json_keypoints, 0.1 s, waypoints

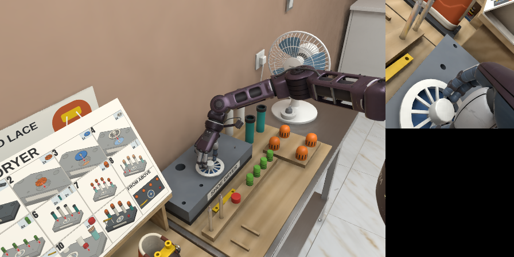R 563 -232 102, -2 2 -100, 37 93 1, 40, tips 13 13 105, 20 65 105, 5 66 105, -8 34 55, -18 33 50. Base. Camera 322 514 794, 30 -77 -57, -95 -31 -8
{"arm": {"points": [566.0, -234.6, 222.3, 552.1, -260.3, 102.1, 574.5, -204.5, 102.6], "thumb": [12.7, 12.9, 104.8], "index": [20.0, 65.5, 105.4], "middle": [5.3, 65.8, 105.4], "ring": [-8.2, 33.8, 55.4], "little": [-18.1, 32.6, 50.2]}, "base": [0.0, 0.0, 0.000]}

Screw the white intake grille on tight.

{"arm": {"points": [565.8, -233.0, 219.8, 564.6, -257.2, 99.4, 562.7, -204.9, 100.3], "thumb": [12.7, 19.9, 103.8], "index": [20.0, 63.5, 105.4], "middle": [5.3, 62.8, 104.4], "ring": [-8.2, 33.8, 54.5], "little": [-17.7, 32.9, 49.5]}, "base": [-0.1, -0.1, 0.000]}
